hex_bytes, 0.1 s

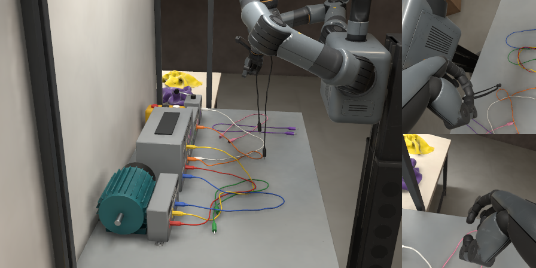R 203 645 2104, -36 93 -1, 39 17 90, 10, tips 17 28 107, 26 65 109, 6 44 75, -13 40 66. L 223 405 1665, -28 89 35, -75 -43 50, 0, tips 18 -37 109, 24 -49 109, 6 -45 63, -14 -43 57. Base. Camera 847, 0 40 92, 100 -1 0

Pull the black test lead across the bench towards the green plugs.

800800800800800800E5C800800800800800800800800800800800800800800800800800800FFF800800800800800800800800800800800800800800800
